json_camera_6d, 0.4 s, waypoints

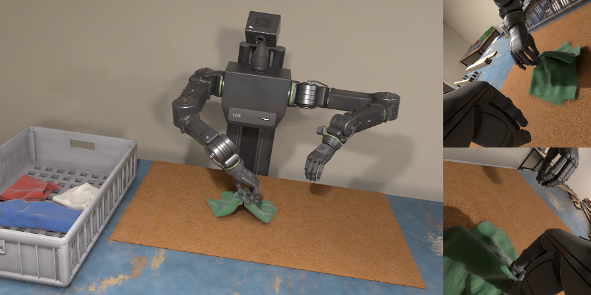R 80 162 1460, -9 91 41, 99 5 9, 2, tips 13 27 105, 17 41 105, 3 40 105, -11 39 103, -23 67 92. L 298 95 1506, -18 92 34, 71 -12 70, 5, tips 13 -30 105, 17 -47 106, 3 -48 105, -10 -48 103, -23 -50 92. Base. Camera 807, 10 -90 -41
{"right": {"position": [0.080, 0.162, 1.460], "rotation": [-0.059, -0.418, 0.906, 0.995, 0.053, 0.089], "gripper": 0.002, "thumb": [0.013, 0.027, 0.105], "index": [0.017, 0.041, 0.105], "middle": [0.003, 0.040, 0.105], "ring": [-0.011, 0.039, 0.103], "little": [-0.023, 0.067, 0.092]}, "left": {"position": [0.298, 0.095, 1.506], "rotation": [-0.682, -0.370, 0.631, 0.709, -0.120, 0.695], "gripper": 0.005, "thumb": [0.013, -0.030, 0.105], "index": [0.017, -0.047, 0.106], "middle": [0.003, -0.048, 0.105], "ring": [-0.010, -0.048, 0.103], "little": [-0.023, -0.050, 0.092]}, "base": [0.000, 0.000, 0.000]}

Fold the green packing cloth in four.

{"right": {"position": [0.082, 0.144, 1.454], "rotation": [-0.059, -0.420, 0.906, 0.995, 0.052, 0.089], "gripper": 0.000, "thumb": [0.015, 0.050, 0.096], "index": [0.016, 0.028, 0.099], "middle": [0.004, 0.034, 0.102], "ring": [-0.011, 0.039, 0.102], "little": [-0.023, 0.065, 0.092]}, "left": {"position": [0.298, 0.095, 1.506], "rotation": [-0.682, -0.370, 0.631, 0.709, -0.121, 0.695], "gripper": 0.005, "thumb": [0.012, -0.030, 0.105], "index": [0.017, -0.047, 0.106], "middle": [0.003, -0.048, 0.105], "ring": [-0.010, -0.048, 0.103], "little": [-0.023, -0.050, 0.092]}, "base": [0.000, 0.000, 0.000]}
